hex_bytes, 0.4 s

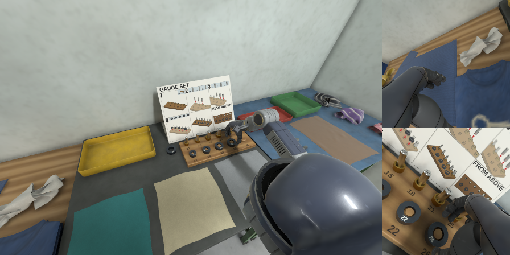R 210 538 524, 0 100 0, -43 -1 90, 56, tips 15 11 124, 24 82 125, 6 82 125, -10 40 66, -21 39 60. L -556 377 -51, 0 100 0, 72 0 -69, 96, tips 15 12 123, 21 -106 124, 4 -106 125, -13 -107 122, -28 -104 102. Base. Head -34 41. Camera 599, 0 66 75, 100 0 0

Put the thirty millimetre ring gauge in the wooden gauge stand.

8037FD5F58008008006B2800800800800800800800800800800800800800800800800800800800800800000800800800800800800800800800800800800800800800800800800800800
